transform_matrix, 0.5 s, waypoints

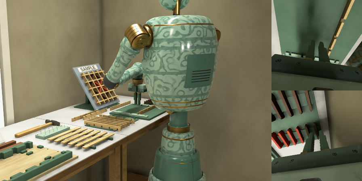R 484 -292 46, 5 -8 -100, 47 -88 9, 16. L 369 35 62, 0 1 -100, -89 -46 0, 12. Base. Camera -1448 1177 569, 83 -52 -20, -53 -85 0
right matrix: 0.879 0.475 0.045 0.484 0.477 -0.875 -0.081 -0.292 0.001 0.093 -0.996 0.046; gripper: 0.016
left matrix: 0.465 -0.885 -0.002 0.369 -0.885 -0.465 0.007 0.035 -0.008 -0.001 -1.000 0.062; gripper: 0.012
base: 0.000 0.000 0.000

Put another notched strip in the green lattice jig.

left matrix: 0.444 -0.896 0.000 0.536 -0.896 -0.444 0.009 0.077 -0.008 -0.004 -1.000 0.051; gripper: 0.015
base: 0.000 0.000 -0.001
